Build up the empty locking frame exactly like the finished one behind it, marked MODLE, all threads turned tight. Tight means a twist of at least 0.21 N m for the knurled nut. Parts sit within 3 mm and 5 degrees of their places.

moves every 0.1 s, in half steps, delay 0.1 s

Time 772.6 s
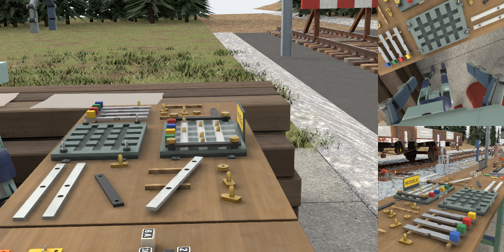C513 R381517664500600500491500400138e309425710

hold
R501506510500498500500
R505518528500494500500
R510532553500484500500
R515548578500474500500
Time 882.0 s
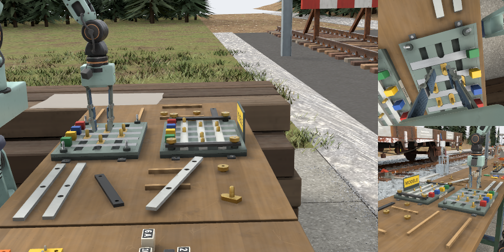C513 R427586630500600501400500496034e379443628

R578496406497482501500
R575500407498480499500
R577500403498478499500
R577500403500476500500
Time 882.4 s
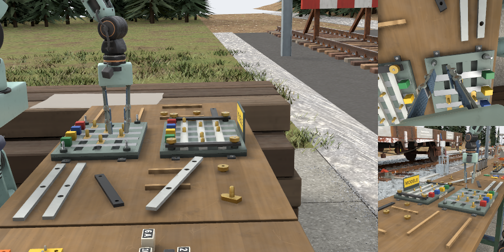C513 R443584611499600500402499482034e393443621

R579500404498474499500
R578500406498472499500
R575500407498472499500
R576500405500472500500e563526455
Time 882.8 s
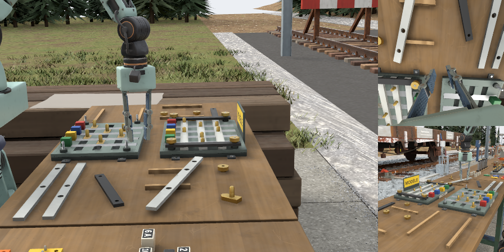C513 R461584590499600500407499464034e409447612

R575500407500474500500e560530455
R577500408498474499500e559532450
R577500408499472497500e555534444
R577500408501472498500
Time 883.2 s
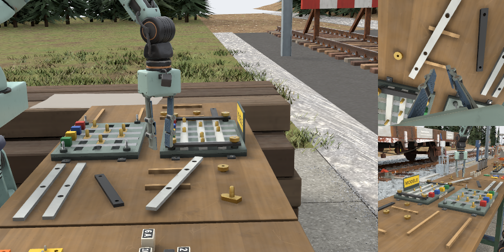C513 R478584570499600500416499446034e423454601

R575500407498474499500
R578500406498476499500
R579500408501476498500
R577500408501478498500
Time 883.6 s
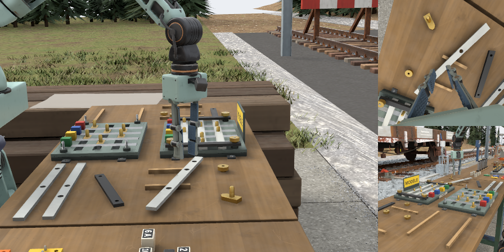C513 R494584550499600500428499430034e435463588

R573504410499482497500
R568508421499484497500
R557514436499488497500
R545520450499492497500
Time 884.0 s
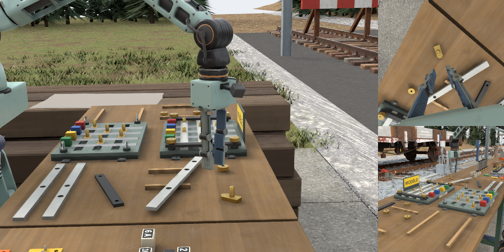C513 R510585530499600501439500421034e443477571

R527522471
R513518489
R505510498
R502504501500500500500
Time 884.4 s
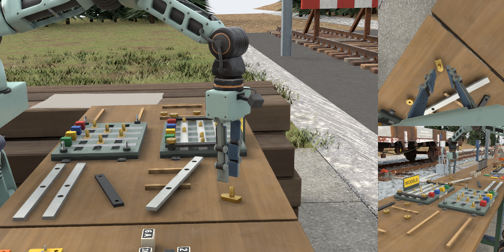C513 R517589522500600500442500419034e446487564

hold
hold
R504512500
R506526501498502499500
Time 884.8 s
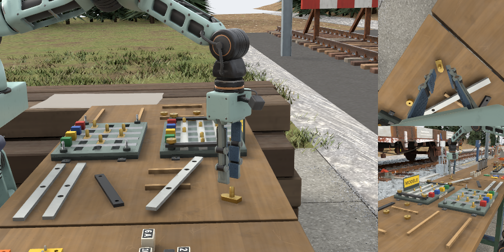C513 R517589522500600501442500419034e447487563

R506536501
R506536501
R504526500
R501518498
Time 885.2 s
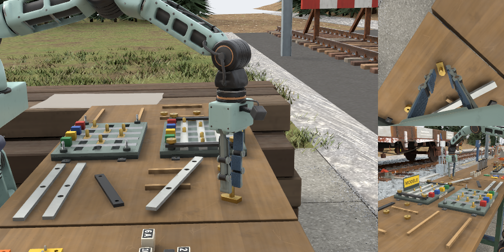C513 R518596523500600500441500419034e448492563

hold
R500502500
Re502504508
R500500500500502500466
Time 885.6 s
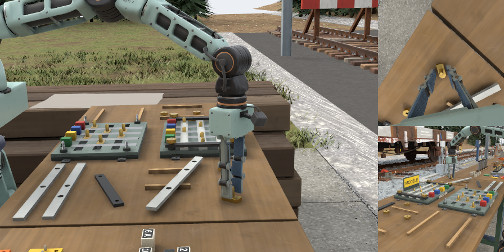C513 R518598522500600500441500419034e448494563

hold
R500500500500500500500
hold
hold
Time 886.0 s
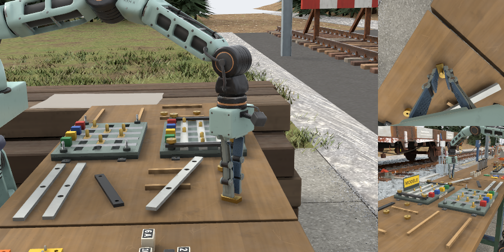C513 R518598522500600500440500420013e448494563

hold
hold
hold
R500480500
